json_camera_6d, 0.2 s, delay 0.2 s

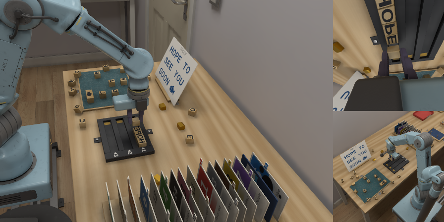R -88 23 978, -4 81 58, -95 15 -28, 23. Camera 632, 5 -81 -58
{"arm": {"position": [-0.088, 0.023, 0.978], "rotation": [0.316, 0.561, -0.765, -0.948, 0.155, -0.278], "gripper": 0.023}}

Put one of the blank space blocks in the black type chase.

{"arm": {"position": [-0.088, 0.031, 0.982], "rotation": [0.308, 0.561, -0.768, -0.950, 0.143, -0.276], "gripper": 0.017}}
